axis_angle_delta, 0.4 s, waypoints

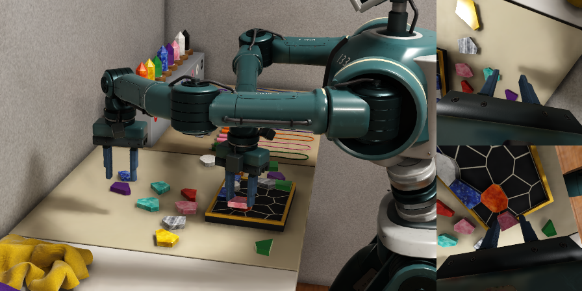R 319 47 62, 0 1 -100, -96 27 0, 41. L 580 100 105, 0 -1 -100, 99 13 0, 44. Base. Camera 17 1420 715, 24 -91 -35, -96 -26 3

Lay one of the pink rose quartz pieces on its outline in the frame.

right position: 0.0 -0.1 -2.0; gripper: 3.5
left position: 0.0 0.0 0.0; rotation: -0.07 0.33 -0.94 0.1
